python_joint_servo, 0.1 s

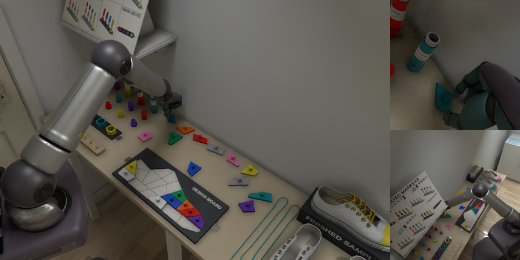R joints -30 60 9 77 21 8 -39, 562 414 55, 0 0 -100, 64 77 -1, 10, tips 15 29 125, 15 65 126, 7 43 74, -10 40 66, -21 39 59. Torso joints 727. Camera 208 -582 955, 31 65 -69, 90 -43 1
arm.servo_j([-0.520, 1.047, 0.161, 1.348, 0.370, 0.147, -0.672])
arm.gripper.move(0.010)
arm.move_thumb(0.015, 0.029, 0.125)
arm.move_index(0.015, 0.065, 0.126)
arm.move_middle(0.007, 0.043, 0.074)
arm.move_ring(-0.010, 0.040, 0.066)
arm.move_little(-0.021, 0.039, 0.059)
torso.move(0.727)

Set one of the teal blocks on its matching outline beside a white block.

arm.servo_j([-0.517, 1.058, 0.166, 1.346, 0.369, 0.129, -0.673])
arm.move_middle(0.006, 0.043, 0.074)
